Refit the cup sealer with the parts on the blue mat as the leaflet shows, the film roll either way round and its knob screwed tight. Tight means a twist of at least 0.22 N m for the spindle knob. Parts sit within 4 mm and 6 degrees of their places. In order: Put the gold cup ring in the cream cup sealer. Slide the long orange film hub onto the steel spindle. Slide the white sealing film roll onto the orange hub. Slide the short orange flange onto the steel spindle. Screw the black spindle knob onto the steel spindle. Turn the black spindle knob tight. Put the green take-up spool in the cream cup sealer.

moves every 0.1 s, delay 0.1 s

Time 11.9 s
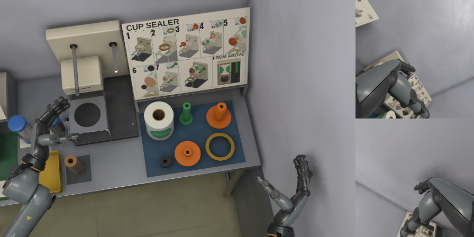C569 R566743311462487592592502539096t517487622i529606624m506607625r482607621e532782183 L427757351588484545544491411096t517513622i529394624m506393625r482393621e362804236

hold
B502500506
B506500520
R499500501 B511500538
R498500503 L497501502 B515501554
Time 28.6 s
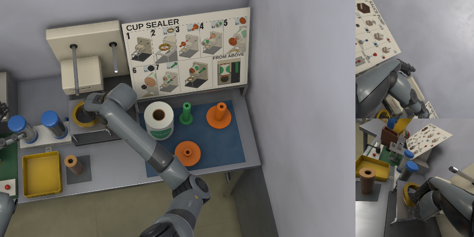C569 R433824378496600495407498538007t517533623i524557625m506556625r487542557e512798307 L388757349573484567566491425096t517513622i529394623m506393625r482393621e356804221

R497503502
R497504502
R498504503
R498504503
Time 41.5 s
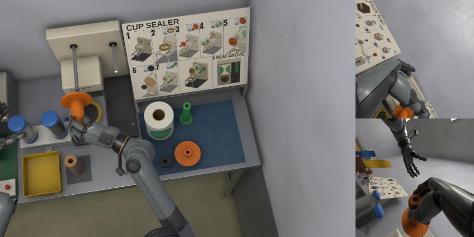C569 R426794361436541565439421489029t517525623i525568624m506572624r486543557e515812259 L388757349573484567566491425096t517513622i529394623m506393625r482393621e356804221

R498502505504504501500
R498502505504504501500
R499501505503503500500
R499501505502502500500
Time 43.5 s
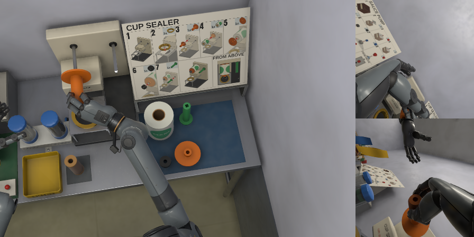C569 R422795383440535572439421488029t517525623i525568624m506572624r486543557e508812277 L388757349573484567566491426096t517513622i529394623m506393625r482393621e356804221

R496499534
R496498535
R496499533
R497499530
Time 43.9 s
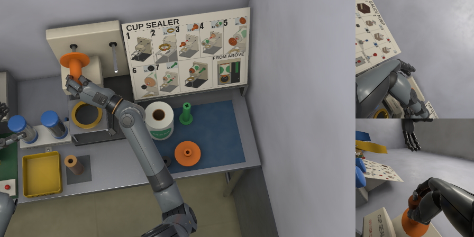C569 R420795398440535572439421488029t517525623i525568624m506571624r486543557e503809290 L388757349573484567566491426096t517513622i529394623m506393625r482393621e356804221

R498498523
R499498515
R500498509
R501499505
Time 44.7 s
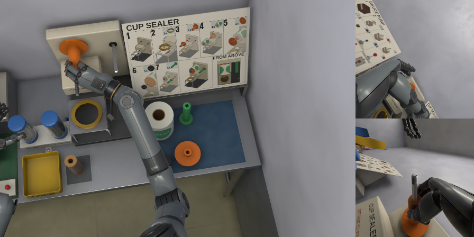C569 R418794409440536571439421488028t518525623i525568624m506571624r486543557e498806299 L388757349573484567566491425096t517513622i529394623m506393625r482393621e356804221

R500500501500500500500
hold
hold
hold
R500500500
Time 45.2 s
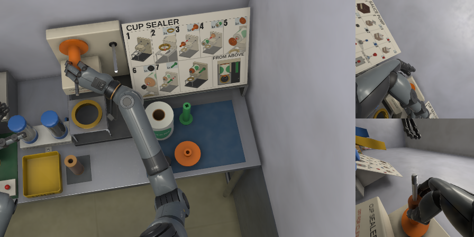C569 R418794408440535571440421488028t518525623i525568624m506571624r486543557e498806299 L388757349573484567566491425096t517513622i529394623m506393625r482393621e356804221

hold
hold
hold
Rt502538484i499483495
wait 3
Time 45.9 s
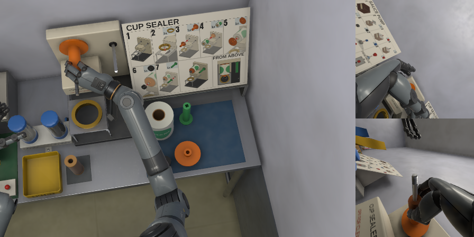C569 R418795408440536571440421488028t517525623i525568624m506571624r486543557e498806299 L388757349573484567566491425096t517513622i529394623m506393625r482393621e356804221

hold
Rt501522494i499490498m500488496
Rt500502500i500499500m500499500
Rt500499500i500501500m500501500
Rt500499500i500501500m500501500
Rt500499500i500502500m500502500
Rt500499500i500502500m500502500
Rt500492499i501508500m500507500r500499503
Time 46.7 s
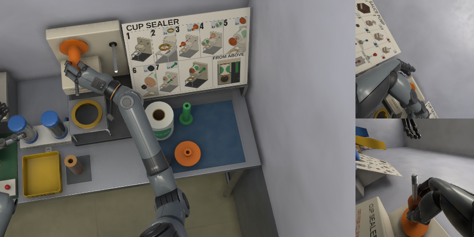C569 R418794409440535572440421488034t518521624i526570624m506573624r486543557e498806299 L388757349573484567566491425096t517513622i529394623m506393625r482393621e356804221

Rt499492499m500505500r500499505
Rt499495500i500504500m500502500r500499505
Rt500500501r500499506
R502499498r500499505
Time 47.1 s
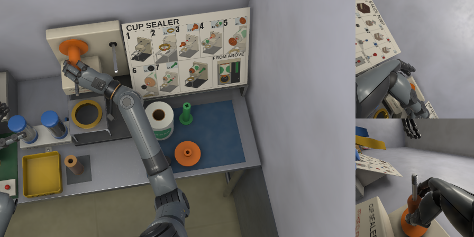C569 R418794409440535572440421488048t517514623i526578624m506579624r487541561e498806299 L388757349573484567566491425096t517513622i529394623m506393625r482393621e356804221

R506497496
R511493491r500500502
R517490483500501500500
R518490479
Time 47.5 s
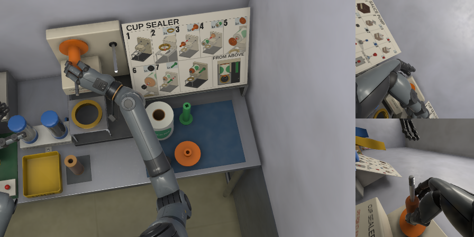C569 R420793407440535571440421488046t517515624i526577624m506578624r487540566e501806297 L388757349573484567566491425096t517513622i529394623m506393625r482393621e356804221

R513492482
R507495490
R503498497
hold
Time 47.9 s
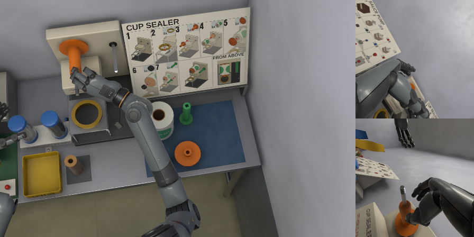C569 R426789400440535572440421489046t517516624i526577624m506578624r487541567e506808291 L388757349573484566566491425096t517513622i529394623m506393625r482393621e356804221

R500500500
hold
Rt500499500i500503500
Rt499488501i501515499m500508501r500500504
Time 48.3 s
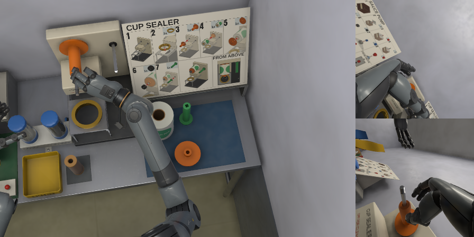C569 R427789400440535572440421489046t517516624i526577624m506578624r487541567e507808291 L388757349573484567566491425096t517513622i529394623m506393625r482393621e356804221

Rt499470497i503533493m500520499r500507526
Rt500459490i504541487m500538492r497543546
Rt501462482i504534484m500542484r493580534
Rt501476485i502520488r493579508
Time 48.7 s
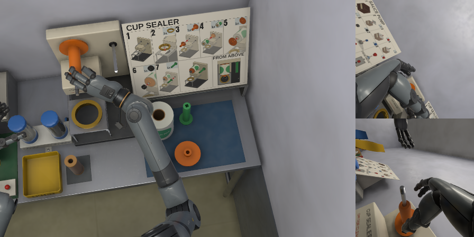C569 R426790400440535572440421489096t516487622i530609618m506600623r487550597e507808291 L388757349573484567566491425096t517513622i529394623m506393625r482393621e356804221

Rm500515491
Rm500506496r498518491
Ri500501499
Rm500501499
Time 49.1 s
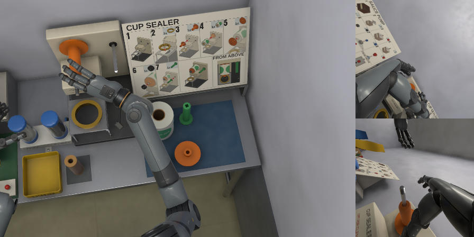C569 R426789400440535572440421489096t518469613i532629607m506630608r480629606e507808291 L388757349573484567566491425096t517513622i529394623m506393625r482393621e356804221

hold
Rt500499499
R502501499499500501500t500505504i499495505m500495505r501494505
R506503498498500503500
R513506494496501507500m500494505r501494505
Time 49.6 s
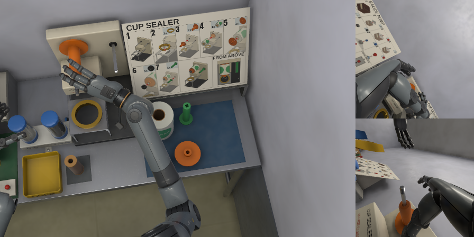C569 R427790400440535572440420490096t517466609i531627609m506629610r480628607e507808291 L388757349573484567566491425096t517513622i529394623m506393625r482393621e356804221

R521510490492502513500i500498501m500498501
R530514485488503517500t499508504i500494503m500496501
R537517481485504520500t500501502i500498502m500498501e503508461
R541518478483504522500t500504503i500497502m500497502e511505459
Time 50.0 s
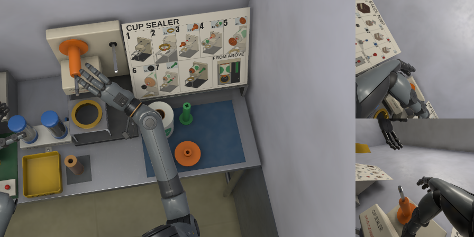C569 R437795394436533569457410503096t517472613i531622613m506624613r480624610e506812281 L388757349573484567566491425096t517513622i529394623m506393625r482393621e356804221

R543518476482504523500t500496499i500501500m500500501e518501460
R542517476482504522500t500497499m500501500e521498461
R541517476481504521500e519495462
R540516476481504521500e513494461
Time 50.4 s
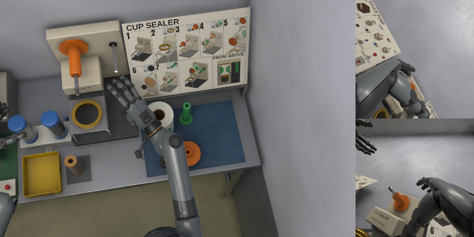C569 R455802384430529566490405531096t517470613i531622613m506623614r480623610e513812264 L388757349573484566566491425096t517513622i529394623m506393625r482393621e356804221

R539517476480505521500e508493461
R538517478480505521500e506492463
R536518480481506520500e506490466
R534520482481507520500
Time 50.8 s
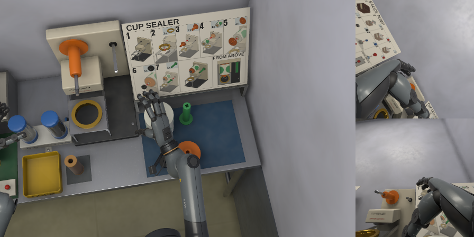C569 R472810374427526563521420557096t517469613i531622613m506624614r480623610e518809247 L388757349573484566566491425096t517513622i529394623m506393625r482393621e356804221

R532522484481507521500
R529523487482508521500
R526525490482509521500
R523528494483510521500
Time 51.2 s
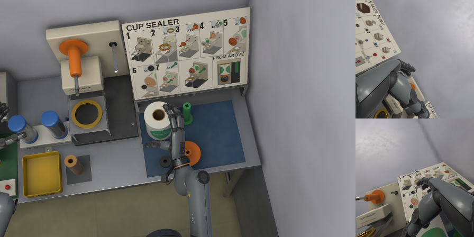C569 R486819368427520565549450571096t517469613i531622613m506624614r480623610e520805235 L388757349573484567566491425096t517513622i529394623m506393625r482393621e356804221

R520531498485510522500
R515532502487510521500
R510530504489509519500
R506524505491508515500
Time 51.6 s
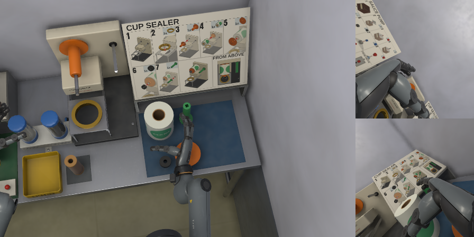C569 R494832367432512572570485570096t517469613i531622613m506624614r480623610e517804232 L388757349573484567566491425096t517513622i529394623m506393625r482393621e356804221

R504516504494505510500
R502509503497503505500
hold
R500501500
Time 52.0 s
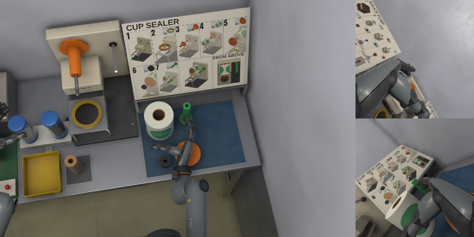C569 R495838369435509576576500565096t517469613i531622613m506624614r480623610e514806234 L388757349573484567566491425096t517513622i529394623m506393625r482393621e356804221

R500500500500500500500
hold
R499500501
R497500504
R494501508
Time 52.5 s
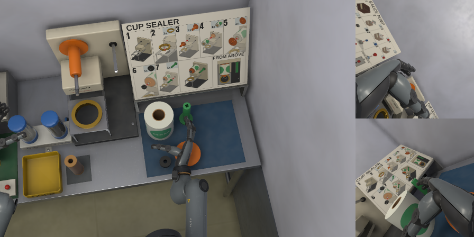C569 R495838369435509576576500565096t517469613i531622613m506624614r480623610e513806234 L388757349573484567566491425096t517513622i529394623m506393625r482393621e356804221

R489502514
R485503518
R483503520
R484503519
